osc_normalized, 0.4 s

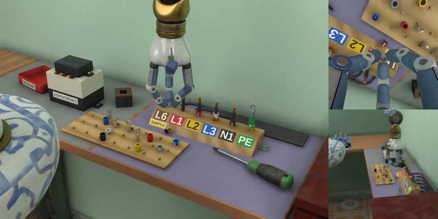R 510 -37 809, -1 0 -100, -16 99 0, 11, tips 0 -13 146, 12 7 146, -12 7 146. Base. Camera -151 -544 1243, 69 54 -48, 62 -78 1

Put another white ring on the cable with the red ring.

[0.339, -0.150, 0.053, -0.001, -0.001, -0.392, 0.89, 0.000, 0.000, 0.000, 0.000, 0.000, 0.000, 0.000, 0.000, 0.000, 0.000, 0.000, 0.000]
